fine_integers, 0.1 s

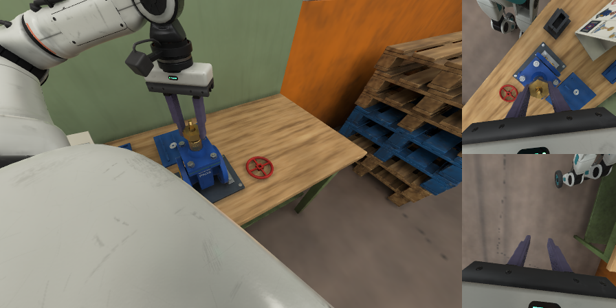R 382 -588 1128, 0 0 -100, 40 92 0, 45. L 309 338 1050, 0 0 -100, -50 87 0, 46. Base. Head 40 49. Camera 130 50 1325, 50 43 -75, 64 -76 0
38154,-58789,112775,6430,30702,7,4544,30893,33751,105046,-8051,30362,-26,4561,0,0,0,7004,8501

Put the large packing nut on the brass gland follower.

38164,-58785,112769,6429,30703,3,4544,30893,33751,104046,-8048,30365,-18,4007,0,-1,0,6996,8501
